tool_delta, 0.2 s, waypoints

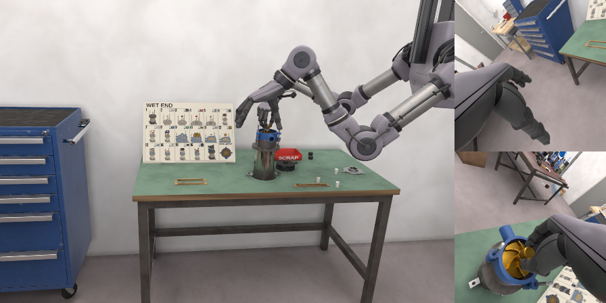R 212 390 1682, 0 100 1, -72 1 -69, 22, tips 15 29 124, 22 67 125, 5 66 125, -11 40 66, -27 38 60. L 106 240 1040, 0 100 0, 98 0 -19, 96, tips 15 12 123, 26 -105 124, 5 -106 125, -16 -106 122, -40 -102 103. Base. Camera 653, 1 30 95, 100 -4 0

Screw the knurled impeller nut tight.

R500500499499501467498t500501500i500501500m500499500r500500500l500500500 L500500500t500500500i500500500m500500500 B500500500
